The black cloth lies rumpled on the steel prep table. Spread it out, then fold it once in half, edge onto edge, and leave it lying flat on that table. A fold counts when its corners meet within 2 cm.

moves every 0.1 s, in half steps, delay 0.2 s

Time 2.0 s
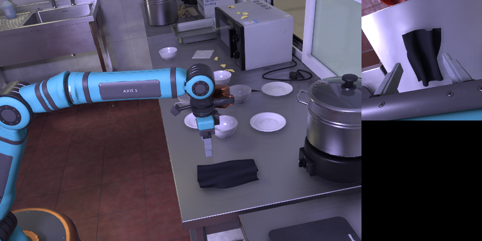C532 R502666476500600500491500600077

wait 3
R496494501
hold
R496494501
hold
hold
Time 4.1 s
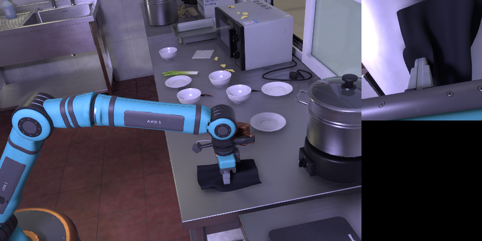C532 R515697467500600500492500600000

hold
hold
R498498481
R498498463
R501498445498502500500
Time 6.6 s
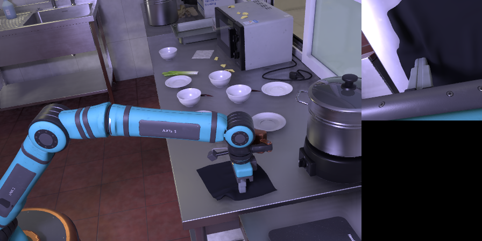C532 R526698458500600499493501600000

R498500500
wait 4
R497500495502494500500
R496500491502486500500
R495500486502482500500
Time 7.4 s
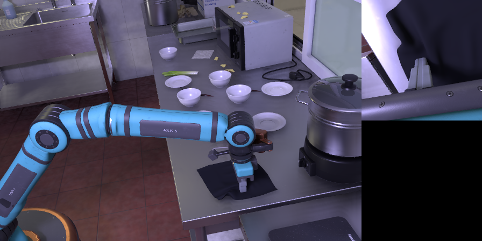C532 R526698458500600499493501600000

R495498485500480500500
R496498483500478500500
R496498483500478500500
R495498485500480500500
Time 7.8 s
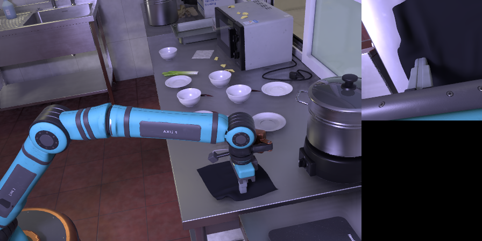C532 R526698456500600500483500598000

R495498486500484500500
hold
R496498493500494500500
R497498497
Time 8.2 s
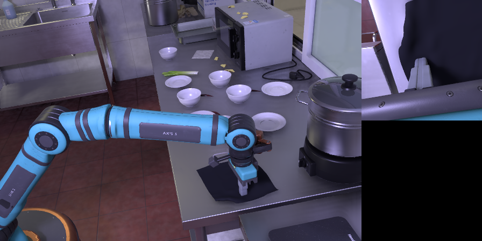C532 R526698454500600500472500596000

hold
hold
R491478504500502498500
R481460510500506498500
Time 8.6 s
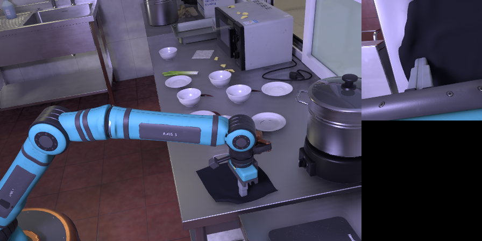C532 R526698454499600500470500595000

R457454527500514498500
R438466539500522500500
R437496543500524500500
R449518533500520500500
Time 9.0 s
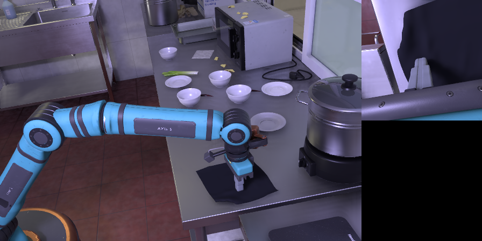C532 R520693457500600500477500597000

R469530519500514500500
R486528509
R493516503
hold
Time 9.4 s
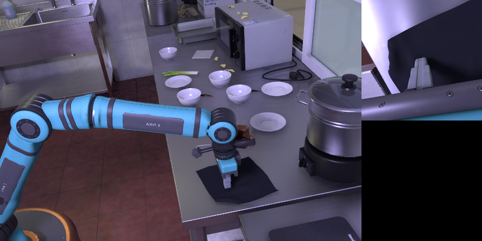C532 R514697462500600500486500599000

hold
hold
R498496500
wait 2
R498498500500498500500
R499500496
R501500480
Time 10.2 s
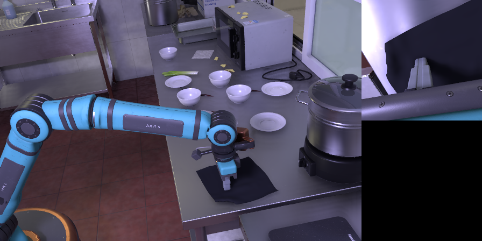C532 R514698462500600500486500599000

R503500462
R507500444
R509500436
R508500432
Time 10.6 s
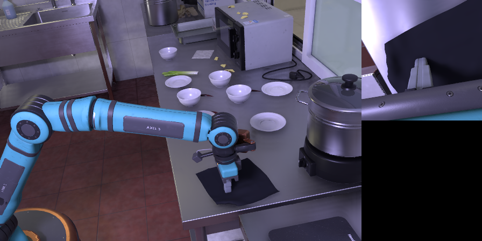C532 R515698457500600500485500599000

R507500434
R506500440
R506500446
R504500464
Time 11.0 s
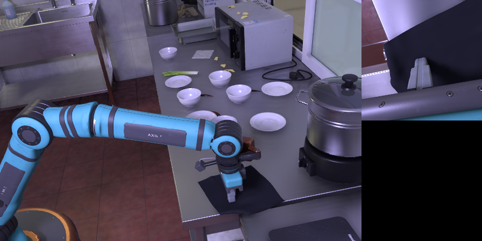C532 R516698446500600501485499599000

hold
hold
hold
hold
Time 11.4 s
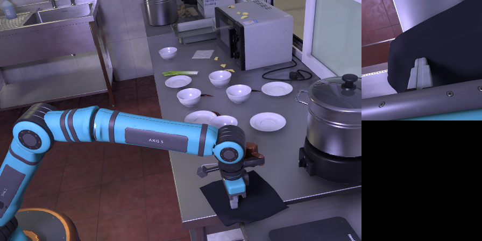C532 R517698442500600500485500599000

R479500495
R461498493
R443498489
R442498495
R451498515
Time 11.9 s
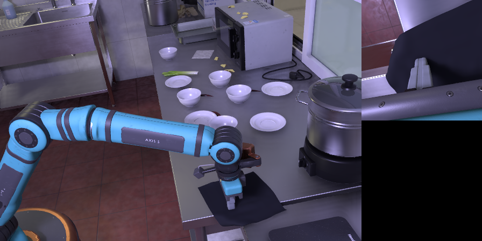C532 R512698441500600500485500599000

R464498541
R477498562
R483498572
R489498575
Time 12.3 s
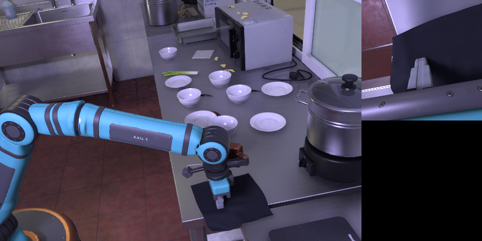C532 R506698446500600500485500599000

R489498575
R490498570
R490498559
R493498537
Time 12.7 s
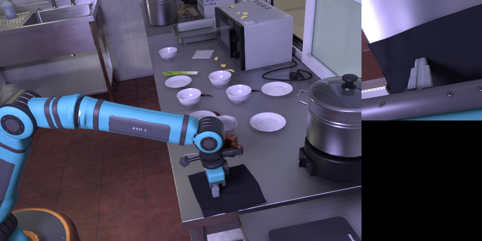C532 R504698458500600500486500599000

hold
hold
R498498501
hold
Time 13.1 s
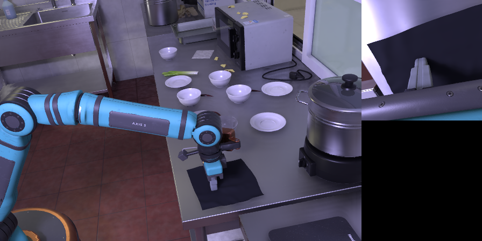C532 R503698463500600500485500599000

hold
R498474500
R496446499498502500510
R488414497498500500500
R479396495498498500519
R469384493500496498500
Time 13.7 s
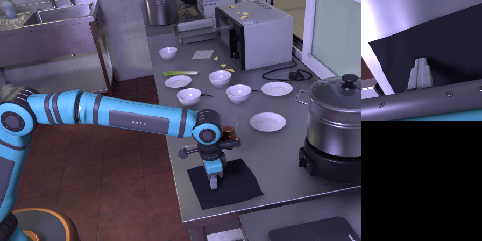C532 R503693463500600500486500599010

R463384491500496498507
R465400492500496500500
R471424493
R482456496
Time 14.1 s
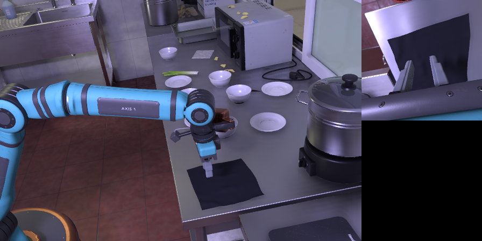C532 R499675462501600499484501599032

hold
hold
hold
R506514485502498500500
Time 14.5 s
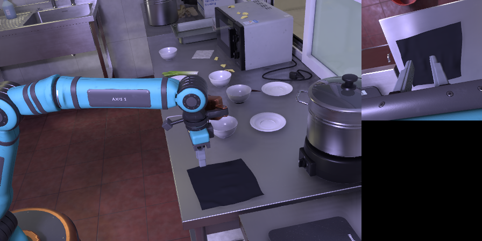C532 R496667462500600499483501599032

R516534469
R526560449504498501500
R533576438
R537584431504500501500
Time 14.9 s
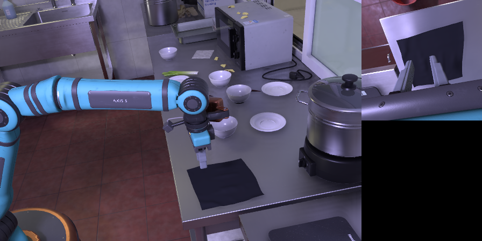C532 R498671459500600500482500598032

R537586431504500501500
R530582443504500499500
R519576463
R508562481
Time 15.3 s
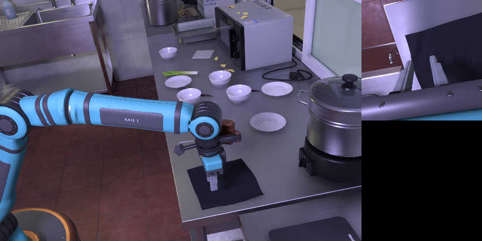C532 R504686447499600503482497598032

R500550492
R499532498
R498516500
R498504501500498500500
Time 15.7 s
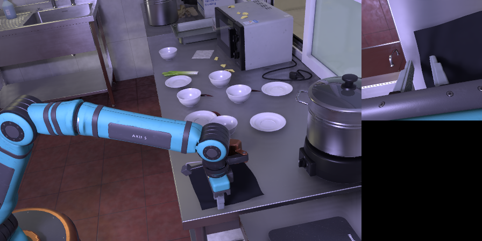C532 R506697444499600504482496598032

R498500501500498500491
R498500500502500500500
R498500500504500501491
R498500500506500501500
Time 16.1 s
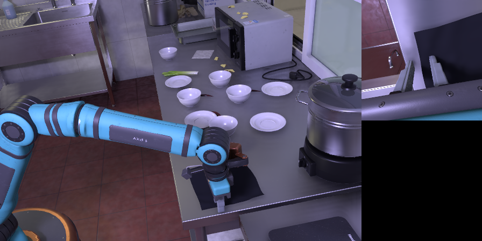C532 R506698444499600504481496598022

R498500500506500501493
R498500500508500502493
R498500500510500502500
R498500500510500502500
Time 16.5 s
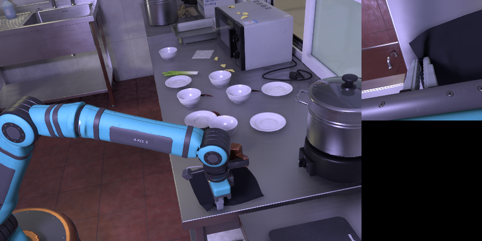C532 R506698444499600507481493598009

hold
hold
R498502500502500499500
hold
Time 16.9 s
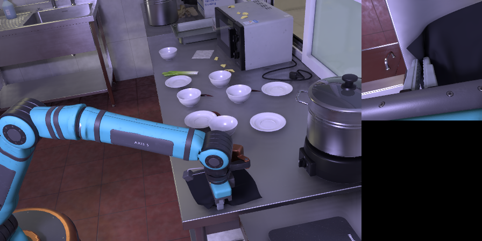C532 R506698444498599511481489598008

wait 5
R498500501
R498498501
hold
hold
R498492501492500498500
R498488501484500496500
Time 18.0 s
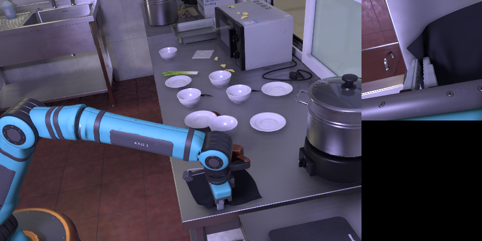C532 R506698444498599512481488598009

R498482501477500495500
R496478501473500494500
R496478501468500495500
R498478501468500495500
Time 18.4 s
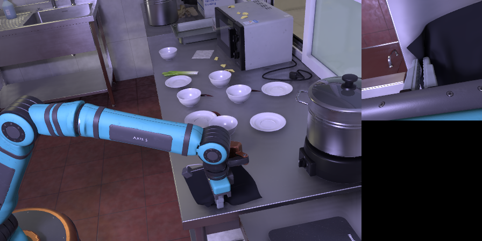C532 R506696444500600500481500598008

R497476503469500493500
R497476503469500493500
R495476503467500492500
R497478503464500494500
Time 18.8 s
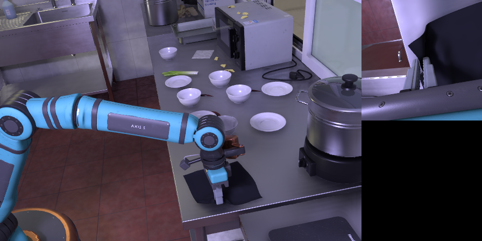C532 R506693444504598482482519597008

R497478505461500493500
R494478507457502492500
R494478509457500492500
R496478509457500490500
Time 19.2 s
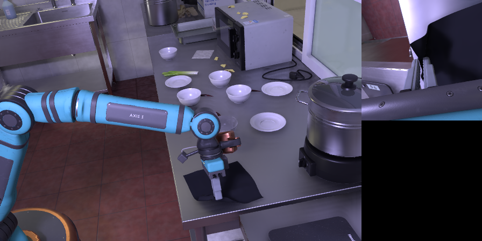C532 R506690445507591460483541590008

R496480507465500492500
R497484505473500494500
R498488501484500496495
hold
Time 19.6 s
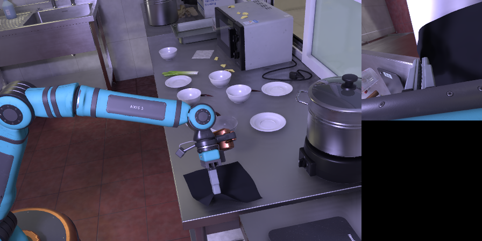C532 R505687446511580441486560579004

hold
hold
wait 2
R489482522500498500500
R481468547
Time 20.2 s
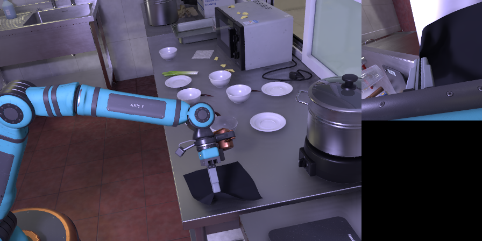C532 R505686447512578439486562577002

R469454579502496500500
R463454596502496500500
R460480610500496502500
R459510614498498500500
